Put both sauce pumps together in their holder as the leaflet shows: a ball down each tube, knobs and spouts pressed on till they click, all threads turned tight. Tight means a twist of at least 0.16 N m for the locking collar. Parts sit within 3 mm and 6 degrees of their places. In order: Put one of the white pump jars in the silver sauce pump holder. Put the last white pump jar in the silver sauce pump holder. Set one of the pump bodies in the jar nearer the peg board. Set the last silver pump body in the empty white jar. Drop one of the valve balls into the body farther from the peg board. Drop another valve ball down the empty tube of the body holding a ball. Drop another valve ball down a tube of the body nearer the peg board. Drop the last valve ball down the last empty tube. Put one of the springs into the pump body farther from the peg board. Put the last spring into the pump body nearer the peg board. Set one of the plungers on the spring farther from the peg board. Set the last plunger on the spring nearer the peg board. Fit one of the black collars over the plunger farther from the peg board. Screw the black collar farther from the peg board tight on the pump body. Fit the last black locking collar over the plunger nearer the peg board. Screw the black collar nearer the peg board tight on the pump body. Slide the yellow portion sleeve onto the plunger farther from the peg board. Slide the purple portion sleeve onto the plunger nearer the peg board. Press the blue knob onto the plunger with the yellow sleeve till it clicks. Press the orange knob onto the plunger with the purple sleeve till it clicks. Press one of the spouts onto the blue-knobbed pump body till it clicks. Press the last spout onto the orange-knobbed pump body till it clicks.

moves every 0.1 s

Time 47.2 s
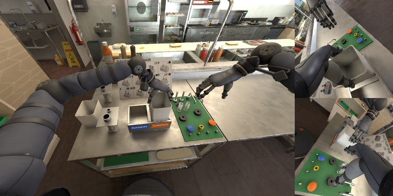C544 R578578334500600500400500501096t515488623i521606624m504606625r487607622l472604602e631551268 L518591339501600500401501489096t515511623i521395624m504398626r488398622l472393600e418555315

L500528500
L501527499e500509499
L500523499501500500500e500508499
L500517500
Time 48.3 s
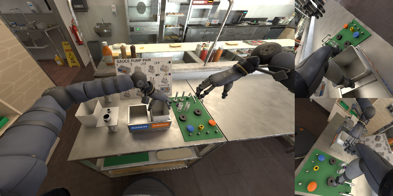C544 R578578334500600500400500501096t515488623i521606624m504606625r487607622l472604602e631551268 L518606339500600501401500489096t515511623i521395624m504398626r488398622l472393600e418562314

Lt500503499i500497498m500497500r500497500l500497498
Lt500503499i500496498m500496499r500496499l500496497
L500499500t500505497i500491495m500492496r500492497l500495496
Lt500513493i500484490m500489493r500489494l498486487
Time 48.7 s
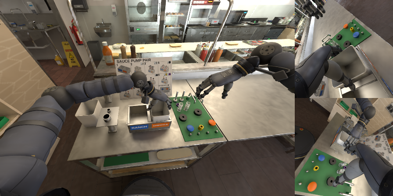C544 R578578334500600500400500501096t515488623i521606624m504606625r487607622l472604602e631551268 L518606339500600501401500489096t515517621i521390621m504393625r488393621l473390599e418562314

L500498500t501521486i500482487m500486490r500486491
L497490500500498500500t503514491i500488491m500489492l498491491
L491482500500496500500t502506495i500496497m500490493r500492494
L475482500500490500500t499499500i500501501r500494495l500501501
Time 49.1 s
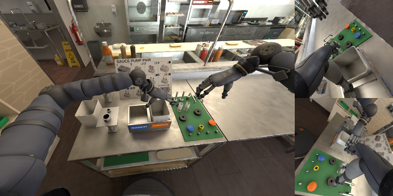C544 R578578334500600500400500501096t515488623i521606624m504606625r487607622l472604602e631551268 L516602339500600502401500487096t517534611i521373610m504378614r488379612l470378587e416560314

L459487500500483500500t497498501
L449491501500478500500t498499500r500497498e456490478
L446494501499477500500e456490474
L446495500499477500500e457494470
